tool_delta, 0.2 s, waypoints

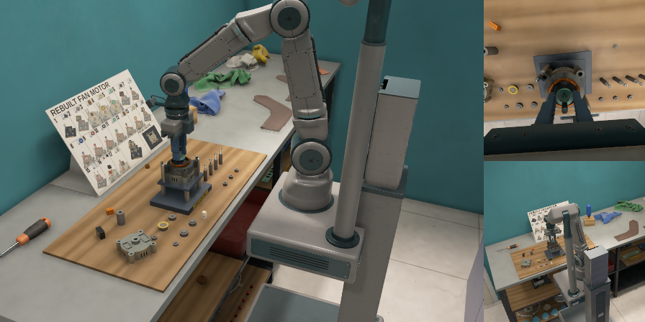R -168 666 1221, 1 100 0, 38 0 92, 28. Base. Camera 827, 1 49 87, 100 -2 0

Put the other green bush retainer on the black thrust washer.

R499500510501500500496 B500500500
